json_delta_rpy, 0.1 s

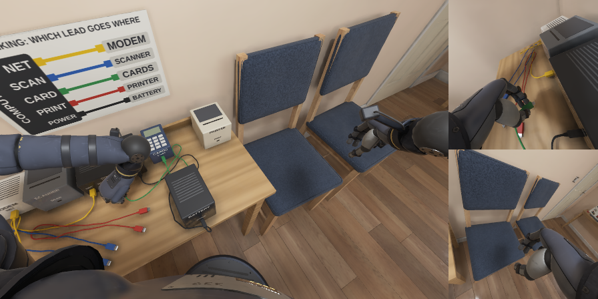R 483 -294 259, 4 13 -99, 96 -26 0, 28, tips 15 25 125, 24 68 125, 6 69 125, -10 40 66, -21 39 59. L 322 381 87, 9 11 -99, 77 -64 0, 7, tips 15 -36 123, 23 -59 125, 7 -58 124, -10 -43 56, -22 -42 51. Base. Head 9 54. Camera 122 11 684, 58 9 -81, 15 -99 0

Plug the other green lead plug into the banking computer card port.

{"right": {"grip": 0.30}, "left": {"position": {"x": -4.8, "y": 5.5, "z": -4.6}, "rotation": {"roll": -0.1, "pitch": 0.0, "yaw": -3.8}, "grip": 0.00}}
